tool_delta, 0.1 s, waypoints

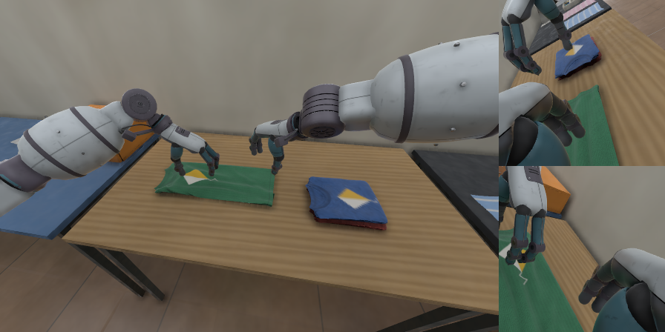R 50 355 456, -7 99 12, -54 -14 83, 79, tips 21 8 153, 30 108 154, 5 108 154. L -181 413 466, 3 100 -3, -100 3 -4, 80, tips 21 -8 153, 30 -108 155, 6 -108 154. Base. Head 8 40. Camera 1337, 0 64 77, 100 0 0

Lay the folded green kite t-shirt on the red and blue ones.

R500500499500500500501t500500500i500499500m500499500 L498491495499499506501t500500500i500499500m500500500 B500500500 E503500
